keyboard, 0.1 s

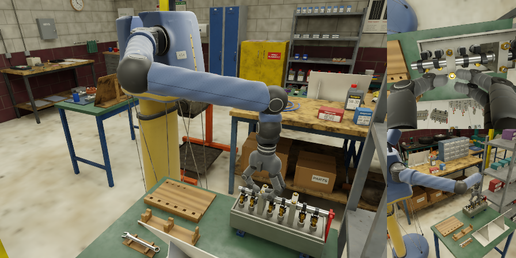R 236 587 733, 0 100 1, 78 1 -62, 13, tips 0 -18 158, 15 17 160, -15 17 160. Camera 763, -1 41 91, 100 2 0

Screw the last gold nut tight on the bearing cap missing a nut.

> d2 q10 x1
